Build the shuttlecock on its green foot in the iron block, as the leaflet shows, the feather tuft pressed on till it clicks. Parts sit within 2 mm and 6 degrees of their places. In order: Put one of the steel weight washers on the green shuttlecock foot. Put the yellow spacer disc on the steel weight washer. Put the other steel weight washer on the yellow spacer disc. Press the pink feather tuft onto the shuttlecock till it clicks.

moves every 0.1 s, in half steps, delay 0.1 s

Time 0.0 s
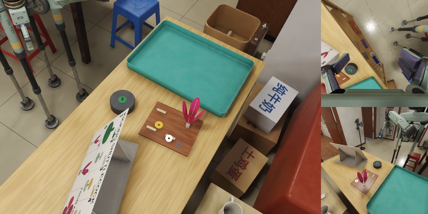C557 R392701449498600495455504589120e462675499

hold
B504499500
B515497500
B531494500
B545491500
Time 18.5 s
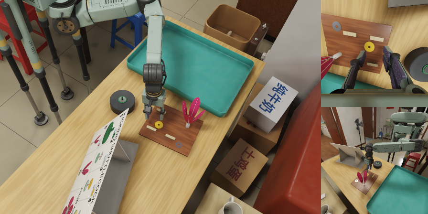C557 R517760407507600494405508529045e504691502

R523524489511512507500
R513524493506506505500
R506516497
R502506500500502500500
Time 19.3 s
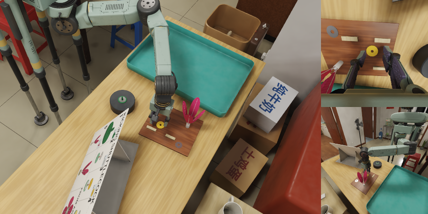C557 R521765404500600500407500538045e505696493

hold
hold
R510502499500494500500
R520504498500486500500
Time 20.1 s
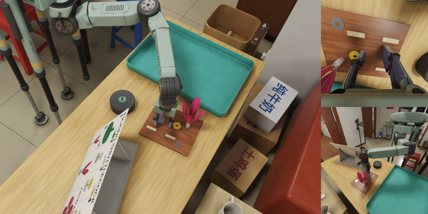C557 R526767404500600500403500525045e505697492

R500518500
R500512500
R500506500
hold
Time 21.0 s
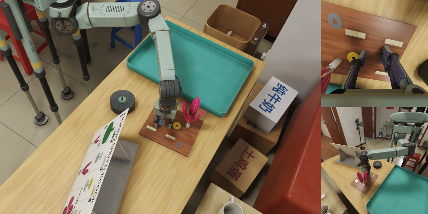C557 R526771404501600500403501522039e506699491

hold
hold
R500500500500500500513
hold
hold
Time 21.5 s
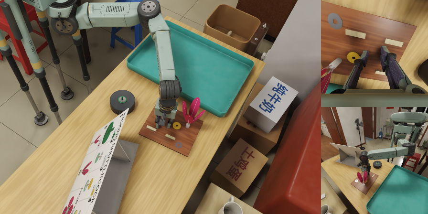C557 R526771404501600500403501522034e506699491

hold
hold
hold
R500494500
R500482500
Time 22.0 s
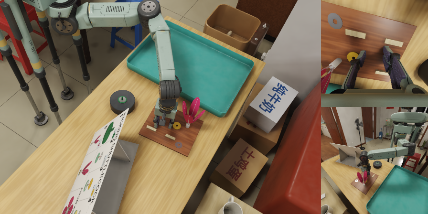C557 R526771404501600500403501522045e506699491

R500474500
R500472500
R500478500
hold
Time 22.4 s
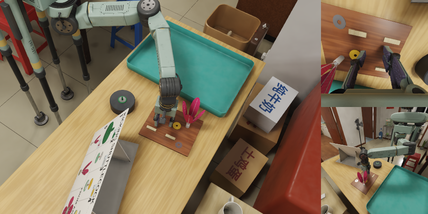C557 R526766404501600500403501522045e505697492

hold
hold
hold
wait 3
R499498508500488498488
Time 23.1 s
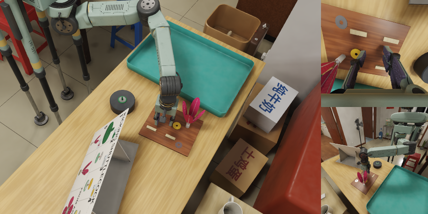C557 R526765404501600500403501522045e505696492

R496496520502476496486
R497496530503460494500
R496496534503448492500
R496494536503436488500
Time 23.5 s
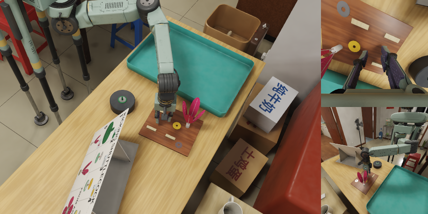C557 R525764408504600502400504501032e505694494

R496494536504430486500
R496494534504426486500
R498494534502424484500
R500494532500426484500e496490514
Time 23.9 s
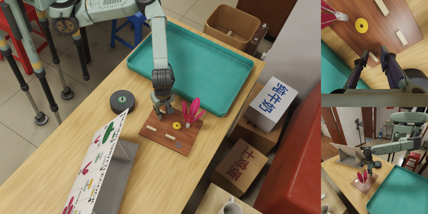C557 R524763416511599508413514452031e503687498

R503492530498426482500e500502514
R505494529496426481500e501504512
R509492525496426479500e503512508
R516490516495428477500e502508500
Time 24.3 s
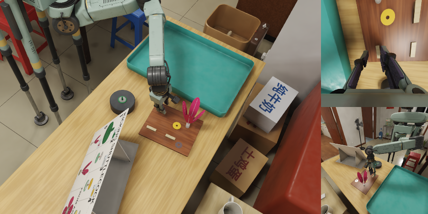C557 R525762422519597514451521415031e502686501

R523492509493426477500e499496488
R524494499493428475500e499490476
R525494489491430475500
R524494483489432473500
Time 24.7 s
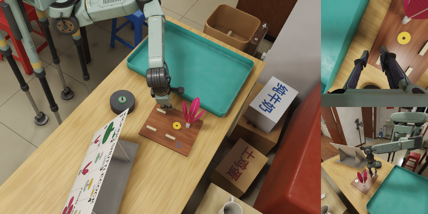C557 R530760423526594520505520402031e502686500

R524496483487430472500
R525496479485430470500
R527500479483432470500
R529502477482434468500
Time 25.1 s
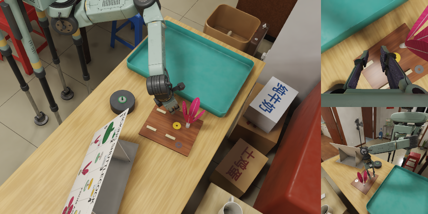C557 R535759419533591526554505416031e502685492

R529506479482436468500
R525510479483444472500
R520516484487456476500
R513518489490470483500
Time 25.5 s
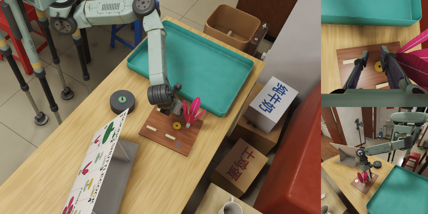C557 R541761415539587531583482447031e502687483

R507518495493480489500
R502512498
R500506500498498498500
hold
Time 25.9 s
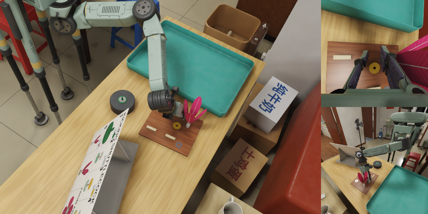C557 R542764414541585533587474459031e502689480

hold
hold
hold
hold
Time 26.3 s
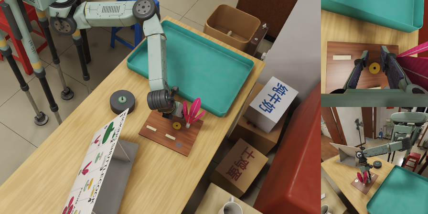C557 R542764414541585532587473459031e502689480

R491494507502504502500
R484488516504510504500
R482484514511528509500
R487488507516548516488
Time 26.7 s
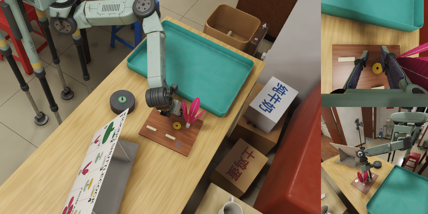C557 R540762416541585532585476453031e502688482

R490490497520562520500
R493490493524570523479
R493490489526572523500
R495492487526572521490
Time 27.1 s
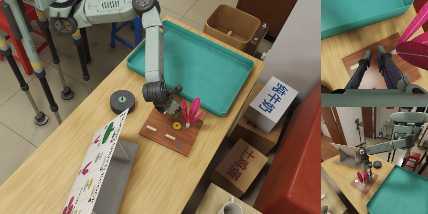C557 R538760415542587526557497418012e502685486

R497494488524574519500e506516515
R497496488524572517500e508522517
R499498488524574517500e505512511
R500496486524576515500e501500510
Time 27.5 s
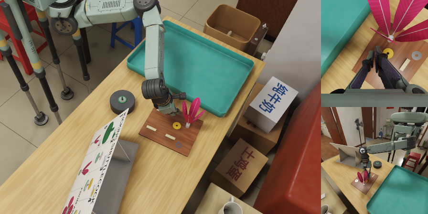C557 R537759413542588520507518402003e502687489

R499496488525576513500
R501498490525574511500
R501498490525574511500
R501498488525576509500
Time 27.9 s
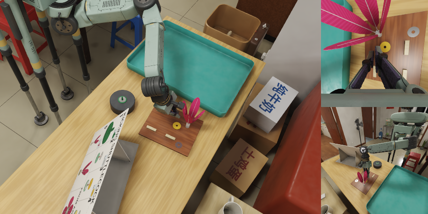C557 R537758410543590512454533417003e502686490

R499496488525576507500
R499498490525576507500
R499498490526576505500
R501498488526576505500
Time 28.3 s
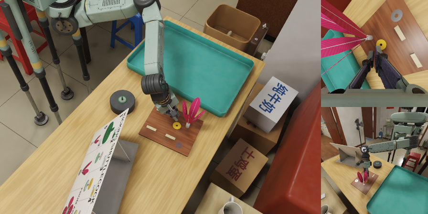C557 R537758408543590506418541461003e502685492

R501498488526576503500
R501498488526576501500
R501498490524576499500
R501498488525576497500e504514515
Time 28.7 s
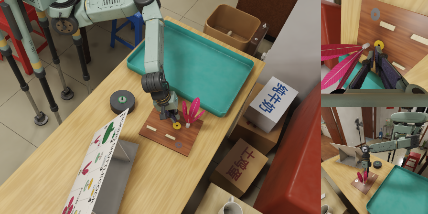C557 R537757405543590499411542517003e502684494

R501498488527576497500e508526515
R501500488525574495500e507520513
R503500490525576493500
R501500490525576493500
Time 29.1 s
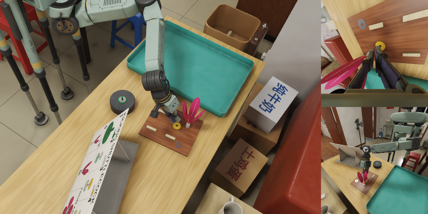C557 R538757403543590492436537567003e503688497

R501500488527576491500
R501500488525576489500
R503500488526576487500
R505500489526574487500
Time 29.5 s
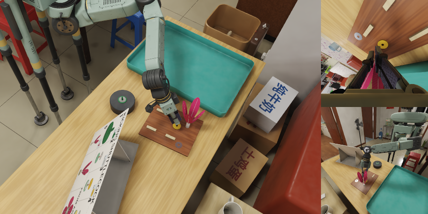C557 R538757400543589484485524596003e503687498

R504502486526574485500
R505504489526572485500
R507504489526574483500
R507506489524572481500
